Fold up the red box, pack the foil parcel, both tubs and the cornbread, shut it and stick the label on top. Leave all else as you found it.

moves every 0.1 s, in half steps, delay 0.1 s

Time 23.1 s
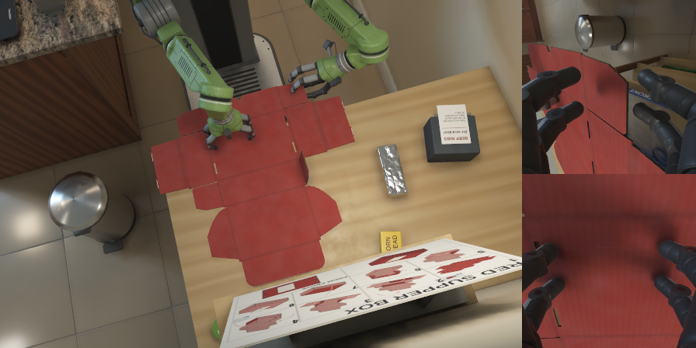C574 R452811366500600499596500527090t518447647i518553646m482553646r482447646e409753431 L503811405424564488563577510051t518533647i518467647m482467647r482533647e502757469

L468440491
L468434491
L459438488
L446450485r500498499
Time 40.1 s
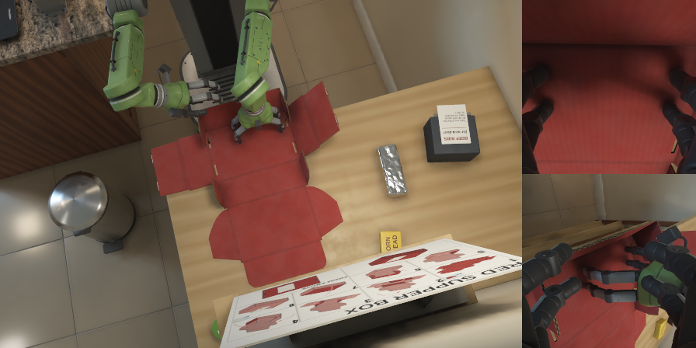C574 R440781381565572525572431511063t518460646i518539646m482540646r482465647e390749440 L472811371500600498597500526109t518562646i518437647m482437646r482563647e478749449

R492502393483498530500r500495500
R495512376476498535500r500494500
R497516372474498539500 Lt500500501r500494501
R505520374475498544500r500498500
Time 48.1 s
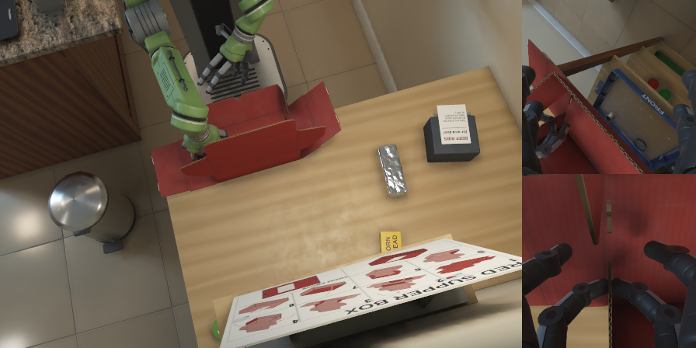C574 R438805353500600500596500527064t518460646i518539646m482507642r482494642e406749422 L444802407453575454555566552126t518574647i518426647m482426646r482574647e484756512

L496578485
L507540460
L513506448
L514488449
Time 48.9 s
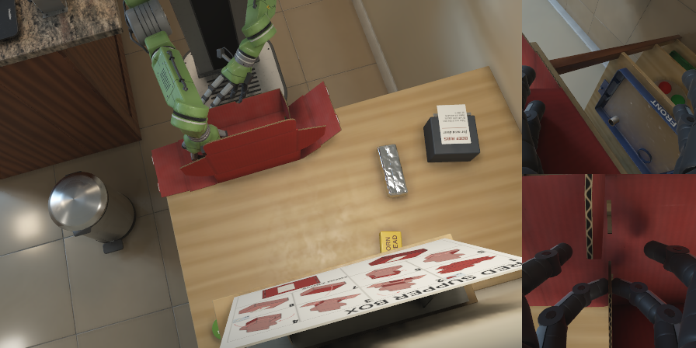C574 R438805352500600500596500527064t518460646i518539646m482507642r482494643e406749423 L445813395450571450550571550126t518574647i518426647m482428647r482574647e482762503

L507488470m500497499
Lm500496499
L500498497m500495498
Lm500495498
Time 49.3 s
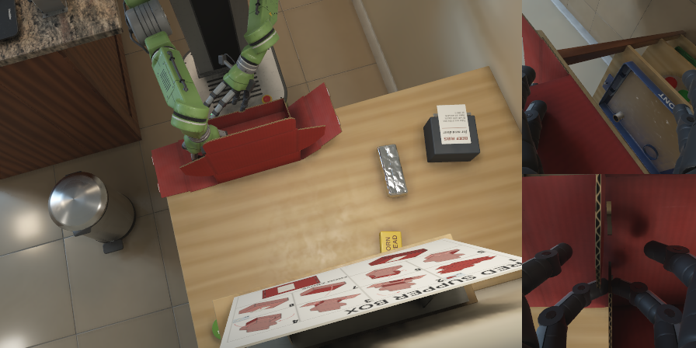C574 R438805352500600500596500527064t518460646i518539646m482507643r482494643e406749422 L446811389450571450550571550126t518574647i518426647m482429648r482574647e482764497

Rt500507500i500493500 Lm500494498
Rt500519501i500489502
Rt500520501i500482497 Lm500494498
Rt500520499i500482496
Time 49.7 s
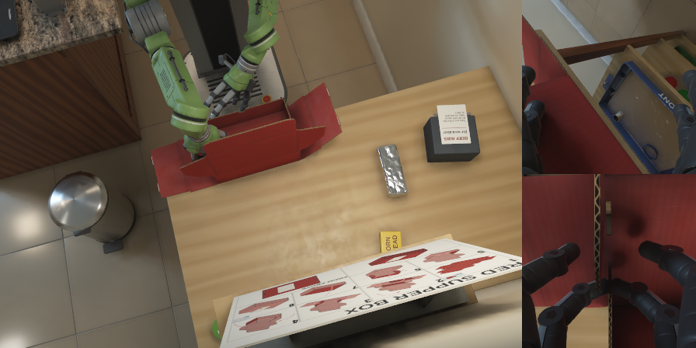C574 R438805352500600500596500527045t518471647i518533647m482507643r482494643e406749422 L446811389450571450550570550126t518574647i518426647m482427647r482574647e482764497

Rt500521497i500482495
Rt500517497i500483494 Lm500495497
Ri500484493
Ri500484492
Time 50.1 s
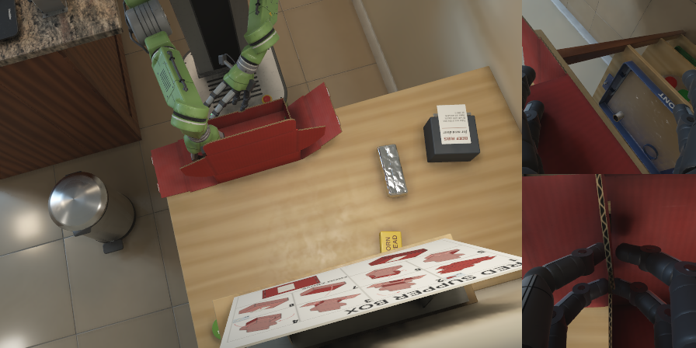C574 R438805352500600500596500527001t518494645i518511641m482507643r482494643e406749422 L446811389450571450550570550126t518574647i518426647m482426647r482574647e482764497

Rt500505497i500485491
Rt500508496i500485491
hold
hold
R498512504t500507497i500485491 L512492526503502498500t500495500i500505500m500505500r500495500
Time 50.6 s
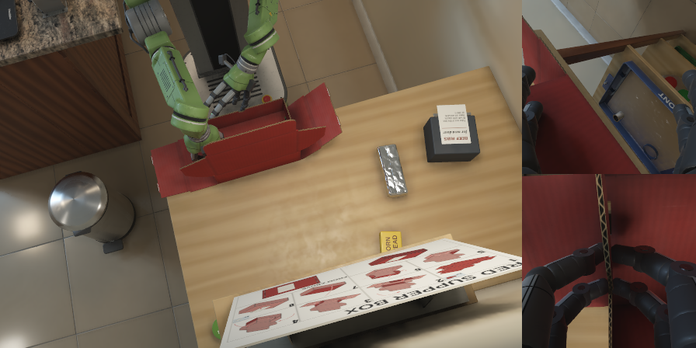C574 R438805352500600499596500527000t518494645i518508639m482507643r482494643e406749422 L446811389450571450550570550126t518574647i518426647m482426646r482574647e482764497

R498520504t500510496 L532484549508508491500t500489500i500511500m500512500r500489500
R500522503t500513494 L565470546518518481500t500488500i500511500m500514501r500488500
R500528503t500516493 L595456526526526475500t500490500i500511500m500513501r500489500
R498536504t500517492 L614448512528530471500t500493499i500511499m500512500r500489499
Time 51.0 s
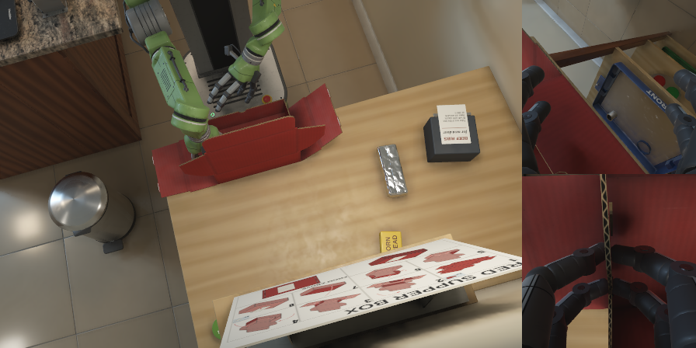C574 R438806352500600499596500527000t518494645i518508639m482507642r482494642e406749422 L453808396452577458558564550113t518564647i518436647m482436646r482564647e481761499

R498542504t500518491 L617446510530532470500t500495500i500511500m500512500r500489500
R496542505 L617448510528530471500t500495500i500511500m500511500r500488500
R498546507 L618450507524528475500t500494500i500512500m500512500r500487500
R498548507 L620458493514522485500t500493500i500512500m500512500r500488500
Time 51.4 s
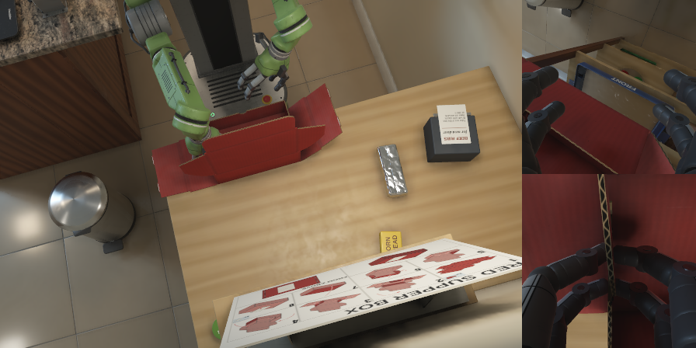C574 R438808352500600499596500527000t518497645i518509638m482507642r482494642e406750422 L477797400462591483579541546093t518556647i518448647m482449647r482552647e483754484

R498552507501500502500 L620466477502516496500t500492500i500512500m500511500r500489500
R498542507493500498500 L622474466492510506500t500491500i500505500m500505500r500495500
R498532507486500495500 L623478460484506512500t500491500i500505500m500503500r500496500
R498528507481500494500t500501499 L620480457479504516500t500491500i500502500
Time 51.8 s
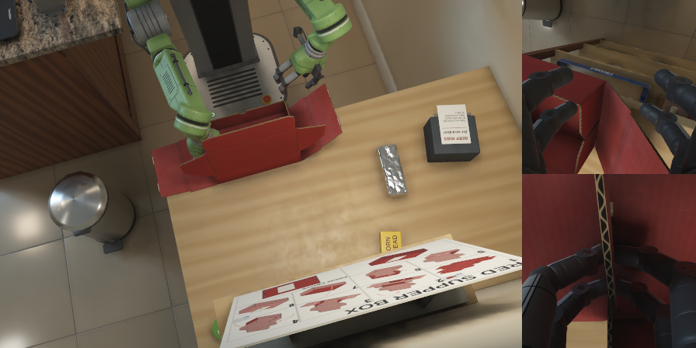C574 R438811352500600496596501527000t518497645i518509637m482507642r482493642e406752424 L502790397464593490585538537070t518547647i518461647m482461647r482539647e492747471

R498526507480500493500t500501499 L621480454478502517500t500499500i500508499m500507499r500493499
R498526507480500493500 L620482453479502516500t500488498i500523495m500523495r500478495
R496526505481500494500t499504499 L613488450478504511500t500499500i500501500m500502500r500499500
R495526504486500495500t498507499 L591506442481506494500t500498500i500494501m500494501r500506501
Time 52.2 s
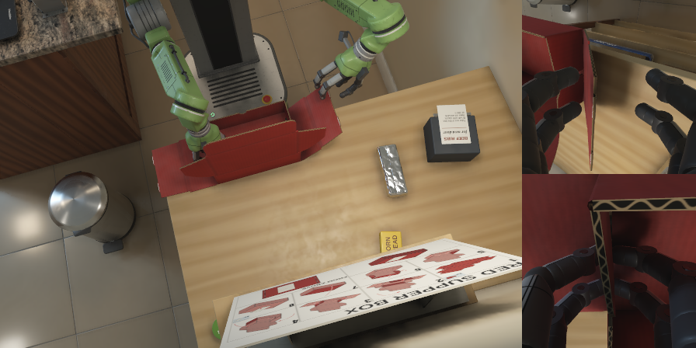C574 R438811352505598483596500527000t519495643i518508637m482507642r482493643e402757432 L527785388452585478580553528054t518539647i518469646m482469646r482531645e508743460

R495526504493500498500t497509500 L564526435485508476500
L526548441488508471500
L492556453493506478500
L465530466494504492500
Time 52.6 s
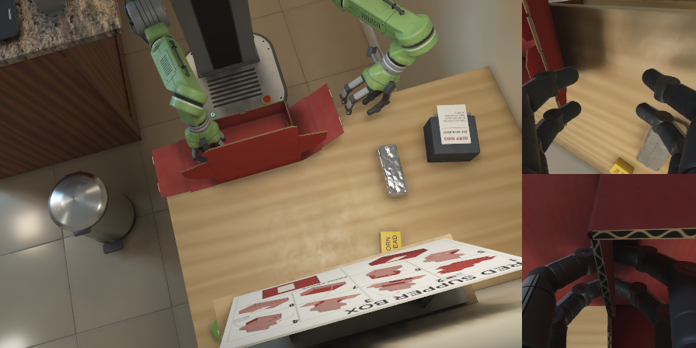C574 R438810352505597477596501527000t519496645i518509638m482507643r482493643e401759435 L542790376458586471586548517057t518537647i518464647m482464647r482536646e517743451

L448494474493502508500
L440472480494502515500
L438468481496504518500
L437472480494504519500
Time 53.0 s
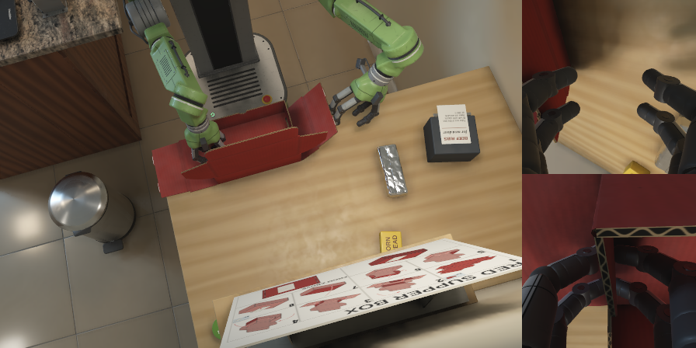C574 R438810352505597478596501527000t519497645i518510638m482507643r482493643e401759434 L533791371456584469586550513058t518537647i518463647m482463647r482537646e514745450

L436478478494504519500
L432490479496504518500
L429498478496504515500
L429506478496504515500
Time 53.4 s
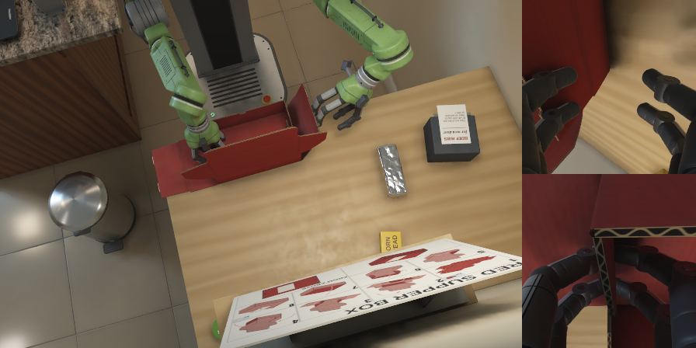C574 R438810352505597478596501527000t519497645i518510638m482507643r482493643e401759434 L520786367444576467579561508058t518537647i518463647m482463647r482537646e511744450

L432510479497502512500
L434524479
L438532481500500497500
L444540485504496479500
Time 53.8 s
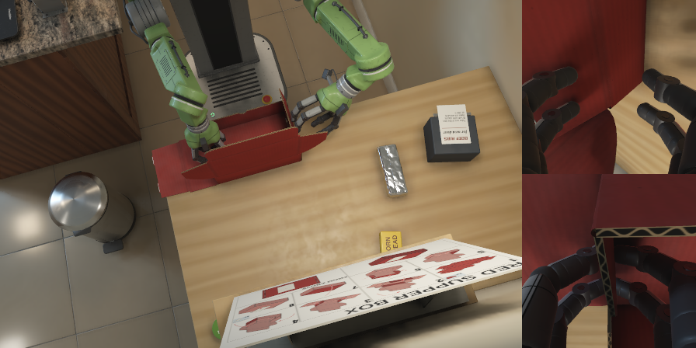C574 R438810352505597478596501527000t519497645i518510638m482507643r482493643e401759434 L506788362438571467574567506057t518537647i518464646m482463647r482537646e506747449

L453546490506490461500
L465540494499486448500i500497501
L476534498492484443500
L485532504485482444500
